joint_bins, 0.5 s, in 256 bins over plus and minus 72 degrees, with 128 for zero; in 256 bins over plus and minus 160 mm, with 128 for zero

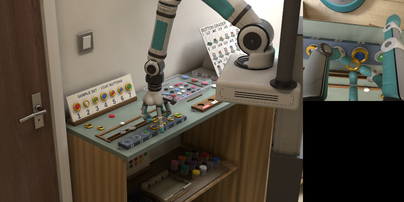R joints 6 46 122 -2 12 -21, 465 -41 47, 0 -1 -100, 96 28 0, 25, tips 0 -20 132, 97 -31 142, 12 16 132, -12 17 132, -97 -32 141. Torso joints 850. Base. Camera -89 1738 955, 28 -87 -40, -95 -30 -1

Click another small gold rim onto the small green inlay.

114 133 121 129 130 139 16 128 128 128 128 128 128 128 128 128 128 128 128 128 128 128 128 128 128 128
